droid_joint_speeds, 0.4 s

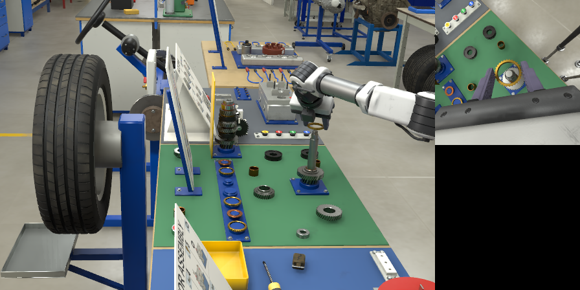R joints -51 102 87 113 42 69 66, 615 -176 209, -33 -55 -76, -86 50 1, 49. Torso joints 684. Base. Camera 1024 1284 748, -8 -92 -38, -100 7 4

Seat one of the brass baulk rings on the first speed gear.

[0.01, -0.06, 0.09, 0.02, 0.08, -0.06, 0.02, 0.65, 0.000, 0.000, 0.000, 0.000]
